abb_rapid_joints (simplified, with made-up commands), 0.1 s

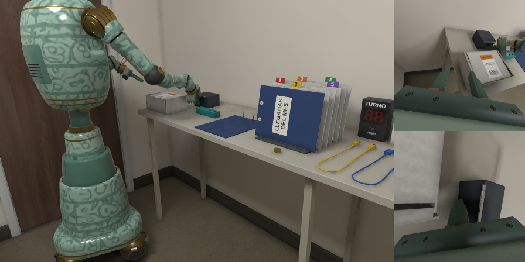R joints 33 23 -29 61 50 -46 95, 616 -274 31, 64 18 -75, 72 20 66, 0. L joints 57 44 -87 112 26 -42 -107, 486 73 168, 62 -53 -58, -59 -80 11, 45. Torso joints 421. Base. Camera -736 -1376 437, 73 60 -32, 63 -78 -5
T_ROB_R: MoveAbsJ [32.9,23.3,-29.2,60.6,49.7,-45.5,95.4], v10, fine, tool0;
T_ROB_R: g_MoveTo 0.0;
T_ROB_L: MoveAbsJ [57.0,44.1,-86.7,111.7,25.8,-42.2,-106.9], v10, fine, tool0;
T_ROB_L: g_MoveTo 44.9;
Set_torso [420.6];
Set_base [0.0,0.0,0.0];

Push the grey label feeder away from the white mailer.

T_ROB_R: MoveAbsJ [35.4,22.1,-29.6,55.9,51.1,-43.8,92.2], v200, fine, tool0;
T_ROB_R: g_MoveTo 5.0;
T_ROB_L: MoveAbsJ [57.3,43.8,-86.9,111.1,26.2,-41.9,-107.2], v30, fine, tool0;
Set_base [0.2,0.1,0.0];
